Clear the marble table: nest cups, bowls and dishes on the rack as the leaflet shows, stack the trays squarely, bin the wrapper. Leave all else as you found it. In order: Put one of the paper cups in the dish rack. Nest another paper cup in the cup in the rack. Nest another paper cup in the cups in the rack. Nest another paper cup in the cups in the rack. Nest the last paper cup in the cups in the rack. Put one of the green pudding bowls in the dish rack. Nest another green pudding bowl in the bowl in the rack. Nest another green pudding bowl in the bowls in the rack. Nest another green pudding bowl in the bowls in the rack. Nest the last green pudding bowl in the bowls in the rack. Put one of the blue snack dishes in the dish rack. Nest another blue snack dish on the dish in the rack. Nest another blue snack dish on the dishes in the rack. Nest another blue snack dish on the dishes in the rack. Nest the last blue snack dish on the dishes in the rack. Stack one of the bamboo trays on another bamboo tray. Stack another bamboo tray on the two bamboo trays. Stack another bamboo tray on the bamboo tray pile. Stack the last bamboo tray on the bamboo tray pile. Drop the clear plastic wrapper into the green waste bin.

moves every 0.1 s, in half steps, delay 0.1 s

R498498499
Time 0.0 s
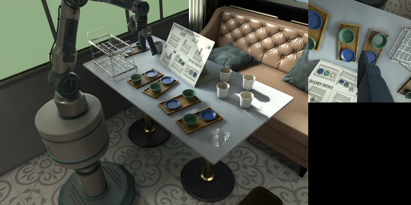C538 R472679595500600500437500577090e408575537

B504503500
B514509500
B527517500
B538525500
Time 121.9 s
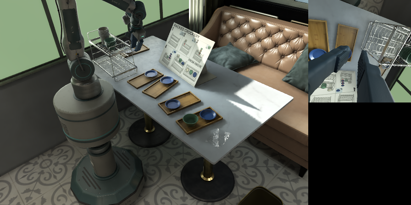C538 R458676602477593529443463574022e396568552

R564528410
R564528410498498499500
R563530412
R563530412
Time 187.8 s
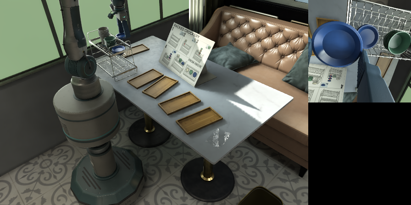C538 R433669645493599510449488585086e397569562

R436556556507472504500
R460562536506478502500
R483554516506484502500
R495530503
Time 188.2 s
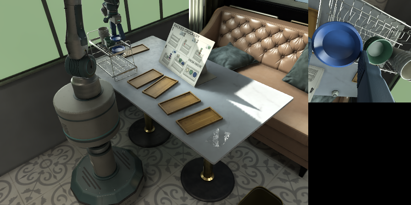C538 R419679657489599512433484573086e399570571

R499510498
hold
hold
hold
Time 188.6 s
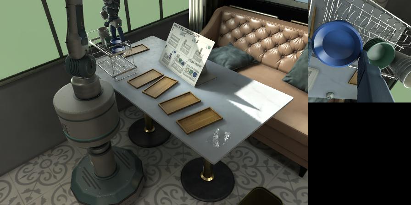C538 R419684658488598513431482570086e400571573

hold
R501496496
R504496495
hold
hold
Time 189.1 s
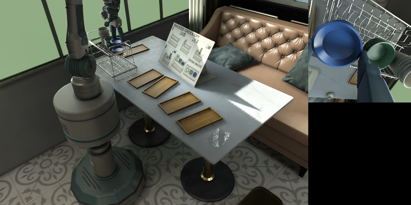C538 R419684658488598513431482570086e400571573

hold
R496516499
R494536498
R495544496
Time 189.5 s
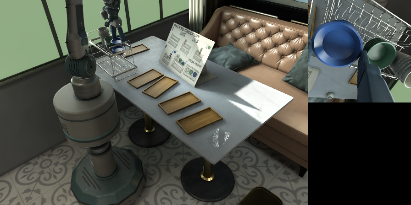C538 R419685658488598513431482570086e400571574

R497540495
R499530496
R501522498500498500510
R501512498
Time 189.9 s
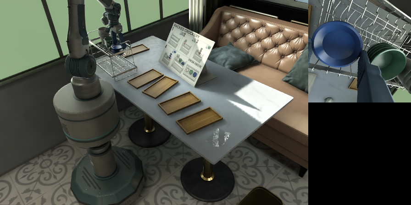C538 R418694658487598513431482570086e402573579

R501504498
R499500498
R499498498
hold
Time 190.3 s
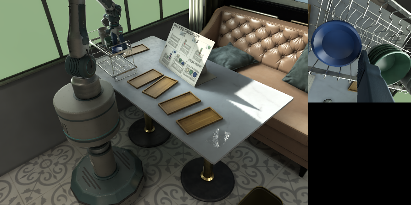C538 R418696658487598513431482570090e402573580

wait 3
R504486501
R507470504
R508444502500502500500
R506420495499502498500
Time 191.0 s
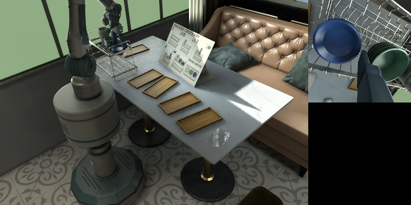C538 R419694659487598513431482570090e402573579

R513404483497502497500
R526402470495504496500
R548420450495504496500
R565446429497504497474
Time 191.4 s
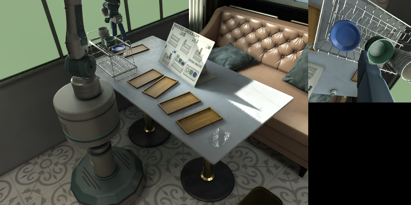C538 R421678657489599511432484571090e399570570

R574476418497506497500
R579500415495506496500
R579518415495504496500
R579528417497504497500
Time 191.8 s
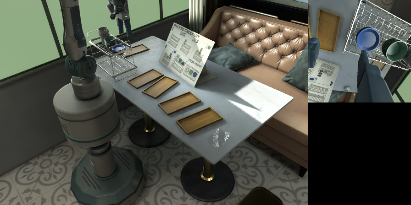C538 R437669641492599509434488575064e398568560

R575534414497506497500
R575538416495506496500
R574542418497506497500
R574546420497506497500
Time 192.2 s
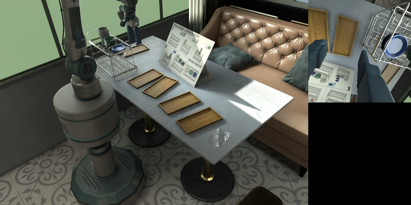C538 R453675624493599508437490577064e400568558

R572548419497504495500
R571550421497504495500
R571552421499506498500
R571554421499506498500
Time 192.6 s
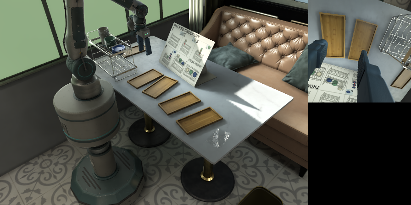C538 R469685608495600507440491579064e406569559

R569554422499506498500
R568554424499506498500
R568556424499506498500
R568558424498506499500
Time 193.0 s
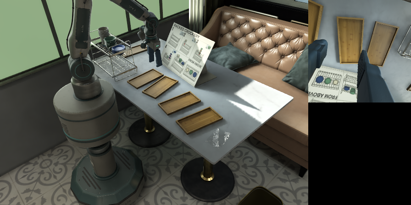C538 R484696592495600508443491582064e419572560

R566558424500506500500
R568560426501506498500
R565562427501506498500
R565562427500506500500
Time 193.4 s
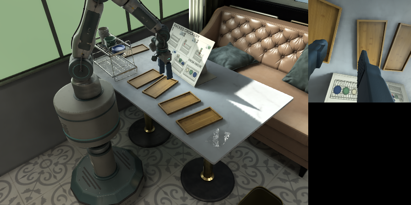C538 R499708577495600509447490584064e435578558

R563564429500508500500
R559566434502508501500
R544560450
R526548468500502500500
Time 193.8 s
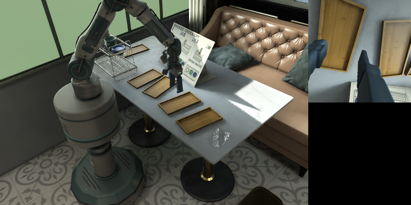C538 R513722562494599510451488587064e452588552

R510526486
R501508496499502498500
hold
hold
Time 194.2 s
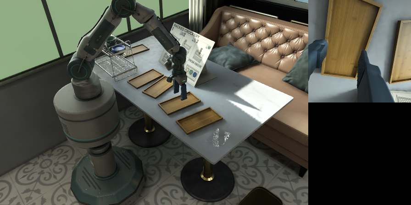C538 R516729558494599511453488587064e458593550

hold
R498498499
hold
R498498501
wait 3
R496522501500498500496
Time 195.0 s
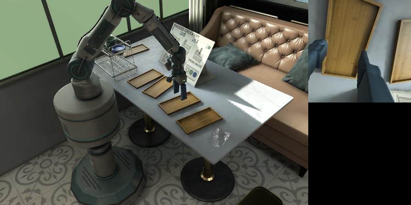C538 R516729558495599510453488587064e458593550

R494546500
R494552500
R496542499
R496532499
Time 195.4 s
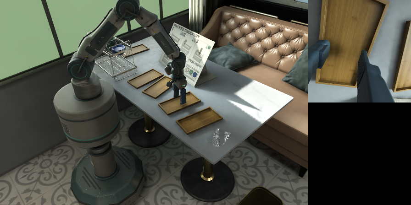C538 R516738558494599510452488587060e462597550

R498524501500500500516
R497512503
R496504505
R496504505
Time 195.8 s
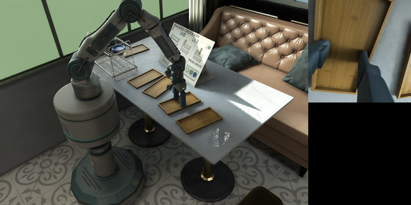C538 R516742559494599510452489587067e465600550

hold
hold
R498502499
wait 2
R498484499
R497464503500498500500
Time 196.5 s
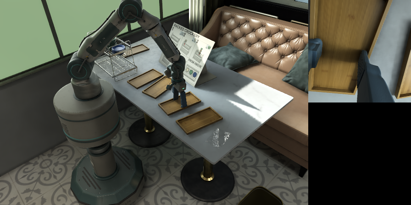C538 R516742559494599510452488587072e465600550

R487448517500494500500
R473446536500490500500
R458456558500486500500
R446470576500482500500
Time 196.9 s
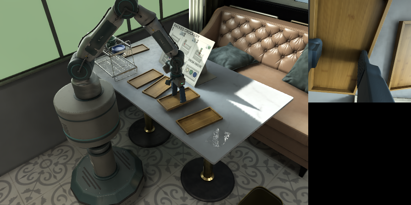C538 R513734562493599510449488585073e460594552

R440480584500480500500
R440482584500482500500
R440482584500482500500
R440482584502482501500
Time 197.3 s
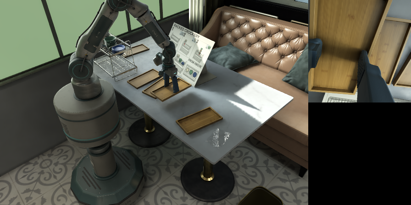C538 R501729579492599509438489577073e451588561

R440484583502482501500
R443488579502482501500
R457502560502486501500
R473516536502490501500
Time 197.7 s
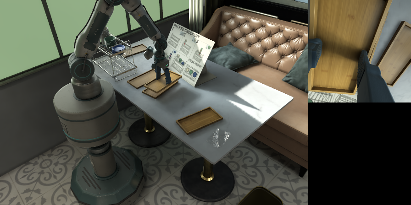C538 R489726596491599508428489568073e444585570

R487514515
hold
hold
hold
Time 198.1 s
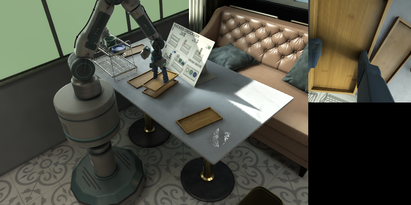C538 R486729601491599508425488565073e444586573

R498498499
R498510499
R497528497
R497538497500502500500
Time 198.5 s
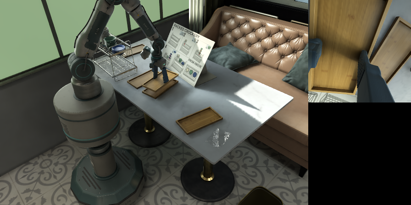C538 R486729601491599508425488565073e445587574

R499532498
R496520499501500498495
R498508499
R498502499
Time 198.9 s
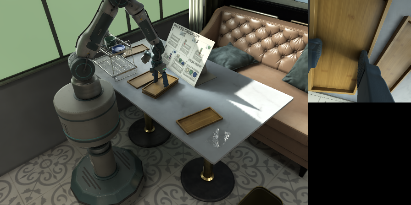C538 R486737601491599508425488566072e449590575

hold
hold
hold
hold
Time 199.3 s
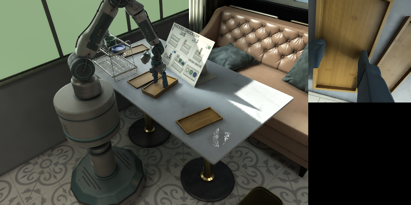C538 R485737601492599508425488566068e449590576

R498480499
R497460503499500502500
R496448520501502504500
R493450544500504506500
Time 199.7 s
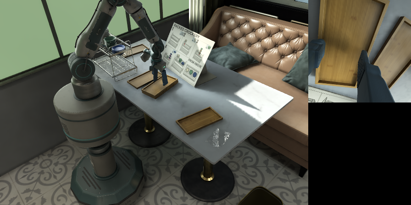C538 R485732601491599508426488566068e447588575

R489460574502508509500
R483470599501510511496
R478480610501510511500
R473486613501508511500
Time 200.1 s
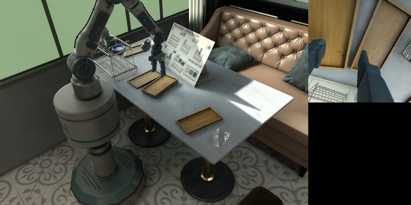C538 R483725618485598509431483570063e443587579

R470488610502508509500
R468492609502508509500
R465494611502508507500
R465496611503508505500
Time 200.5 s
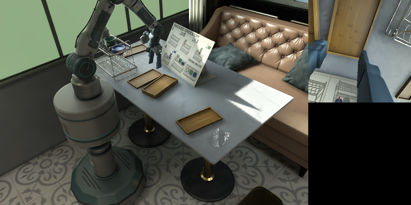C538 R477723642479597509436479574064e441591590

R462494608501508502500
R460496607501508502500
R458498607501508502500
R458498607502508501500
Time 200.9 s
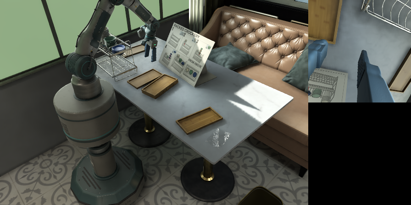C538 R468722665478597510441478578064e438596602

R457498604502506501500
R455500604501506498500
R455502604501506496500
R451500602501506496500
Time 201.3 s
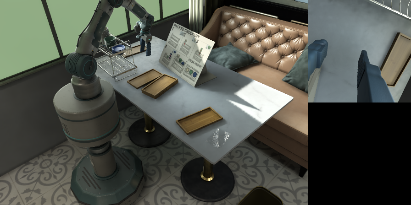C538 R460723684478597510444479580064e433603614

R452502599502504494500
R452502599502504494500
R450504598502504492500
R448506597501504490500
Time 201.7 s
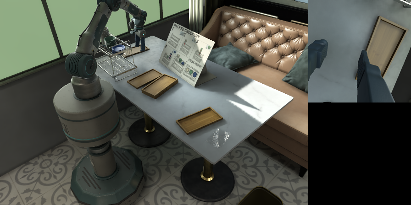C538 R449724709483598510446482583064e427612625

R445510594501504490500
R448514591501504490500
R461520570501504490500
R472522544502502492500
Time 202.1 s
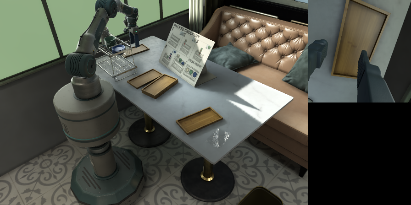C538 R438727729491599509448487584064e419625636

R488514519
R497502503502500499500
hold
hold
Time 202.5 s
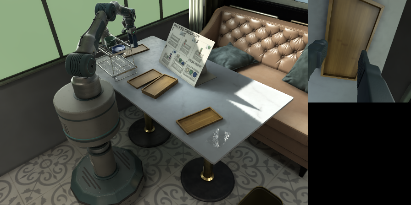C538 R435730733494599510448488584064e417632640

hold
hold
R501496496
R502496494
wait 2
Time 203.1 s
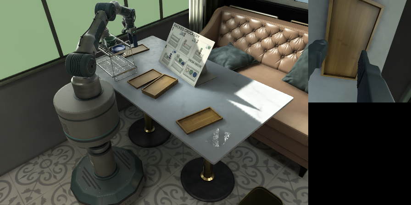C538 R435729733494599510448488584064e417631640

hold
R498520499500500500496
R498542501
R498548501
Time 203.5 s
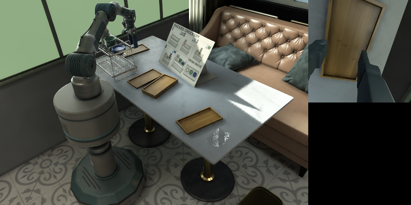C538 R435733733494599510448488584061e417632640

R498536499
R499526498
R499522498500500500517
R498514499
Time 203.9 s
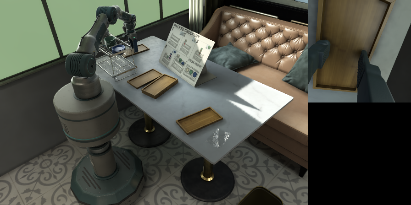C538 R435741733494599510448488584060e417638642

R498506501
hold
hold
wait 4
R498482499
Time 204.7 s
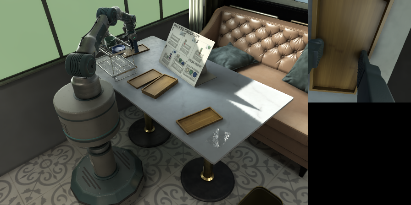C538 R435741734494599510448488584070e417640643

R499460498
R509434484502502494500
R523420465503504490500
R539420445503504488500
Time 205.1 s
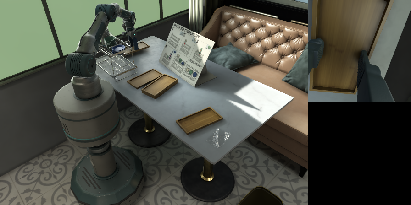C538 R436733732496599511448489585070e416634641

R552430428502504486500
R560442417500504485500
R559450413500502487500
R560458409501502490500
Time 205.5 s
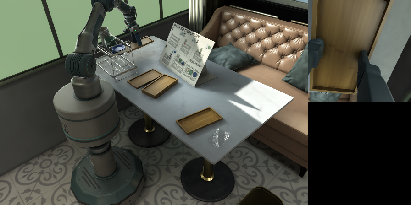C538 R447720717506599513450492586070e417614630

R560464409500500492500
R561468407498498491500
R559472405498498493500
R558476402499498496500
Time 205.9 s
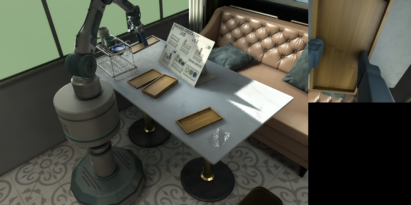C538 R460713698512598514449494586070e420600617

R557480400499498496500
R555484399497496497500
R553488399497496497500
R549492396498494499500
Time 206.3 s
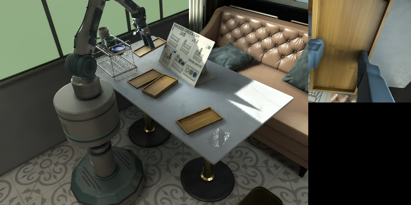C538 R472710678514598514447496584070e424591605

R546494395498494501500
R542498393495492503500
R538502392495492503500
R534506391497490503500
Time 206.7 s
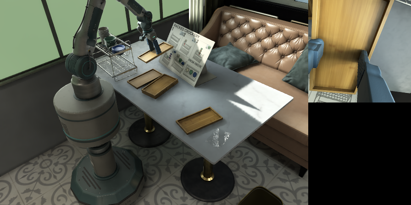C538 R481710659512598513443496582070e427585593

R530510390496490505500
R522514390494490507500
R516518388493488508500
R508524388495486509500
